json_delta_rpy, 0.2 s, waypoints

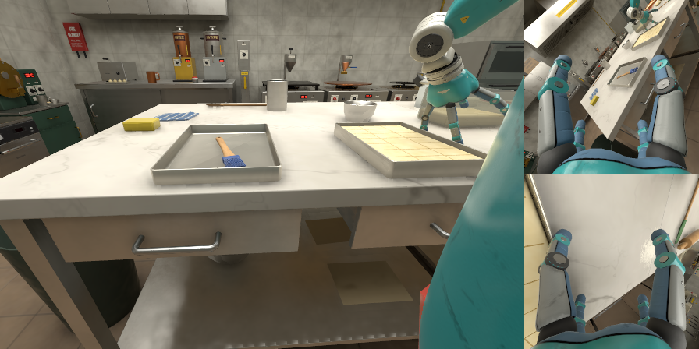R 126 -757 63, -44 -44 -78, -89 11 44, 126, tips 0 -73 123, 73 0 123, 0 73 123, -73 0 123. L 402 127 227, 13 -99 -7, -99 -13 -2, 126, tips 0 73 123, 73 0 123, 0 -73 123, -73 0 123. Camera 136 -69 185, 59 -67 -45, -75 -66 0

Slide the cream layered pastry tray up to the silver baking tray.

{"right": {"position": {"x": 12.5, "y": 12.0, "z": -3.1}, "rotation": {"roll": 0.2, "pitch": -0.1, "yaw": -0.1}, "thumb": {"thumb_x": 0.0, "thumb_y": -1.6, "thumb_z": -0.7}, "index": {"index_x": -0.6, "index_y": 0.0, "index_z": -0.1}, "middle": {"middle_x": 0.0, "middle_y": 0.3, "middle_z": 0.0}, "ring": {"ring_x": -5.4, "ring_y": 0.0, "ring_z": -2.5}}, "left": {"position": {"x": 0.5, "y": -0.1, "z": -0.1}}}
